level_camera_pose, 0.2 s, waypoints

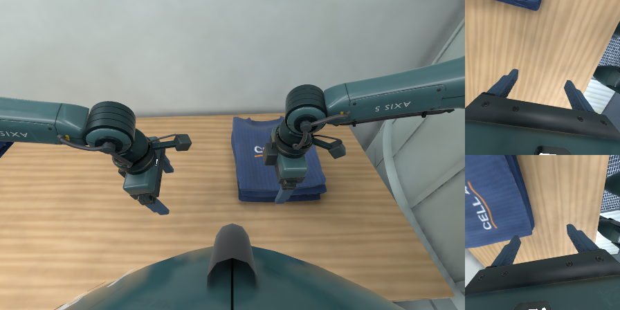R 103 413 295, -6 100 7, 6 7 -100, 93. L -152 415 270, 13 98 13, 6 13 -99, 93. Base. Head 0 48. Camera 1432, 0 74 67, 100 0 0
R526603324494600507506507400093 L462604317513598513506513401093 B500500500 E500500

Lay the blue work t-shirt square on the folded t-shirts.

R521602321494600506506506400098 L455602315510599511506511401099
